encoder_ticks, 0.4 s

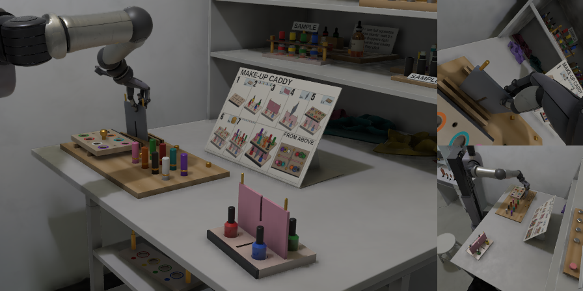R joints 98 26 61 90 -125 -67 103, 590 -72 901, 4 -2 -100, 91 -41 5, 1, tips 12 31 104, 21 43 105, 5 45 105, -8 34 51. Torso joints 797. Base. Camera -838 -1145 1327, 84 46 -30, 48 -88 2
3166,2340,2739,3071,623,1282,3220,1,12,31,104,21,43,105,5,45,105,-8,34,51,797,0,0,2048

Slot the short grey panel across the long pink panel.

3270,2476,2734,3230,664,1185,3261,0,15,50,96,18,34,101,4,36,100,-8,34,49,798,0,0,2048
